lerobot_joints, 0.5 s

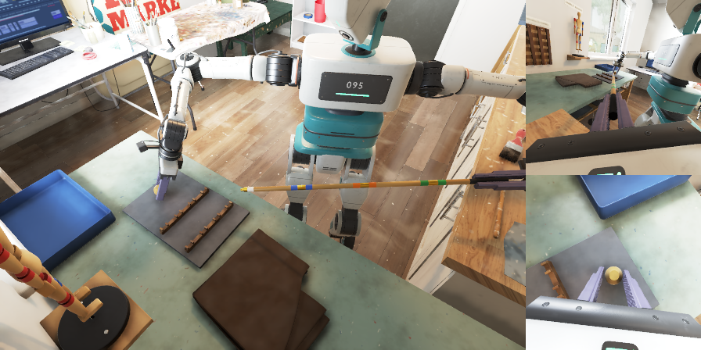R joints 116 93 -125 105 62 -77 81, 394 -604 858, 18 -37 -91, -90 -43 0, 45. L joints -42 90 28 85 -8 90 -86, 369 344 1031, 5 -99 -15, -94 -10 32, 14. Torso joints 326. Base. Camera 971 -147 1612, -68 -11 -73, -15 99 -1
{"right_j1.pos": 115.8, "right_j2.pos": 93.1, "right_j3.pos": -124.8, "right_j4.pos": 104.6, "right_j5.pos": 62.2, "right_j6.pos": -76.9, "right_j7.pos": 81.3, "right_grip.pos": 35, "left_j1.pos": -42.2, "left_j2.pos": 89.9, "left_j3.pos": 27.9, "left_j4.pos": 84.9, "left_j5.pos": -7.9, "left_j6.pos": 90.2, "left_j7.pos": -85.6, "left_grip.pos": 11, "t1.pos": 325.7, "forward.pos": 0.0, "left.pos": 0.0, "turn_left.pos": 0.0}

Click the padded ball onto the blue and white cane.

{"right_j1.pos": 115.5, "right_j2.pos": 93.0, "right_j3.pos": -125.0, "right_j4.pos": 104.5, "right_j5.pos": 62.1, "right_j6.pos": -76.5, "right_j7.pos": 81.3, "right_grip.pos": 28, "left_j1.pos": -42.5, "left_j2.pos": 89.9, "left_j3.pos": 27.6, "left_j4.pos": 84.8, "left_j5.pos": -7.1, "left_j6.pos": 90.4, "left_j7.pos": -86.2, "left_grip.pos": 0, "t1.pos": 325.8, "forward.pos": 0.0, "left.pos": 0.0, "turn_left.pos": 0.0}
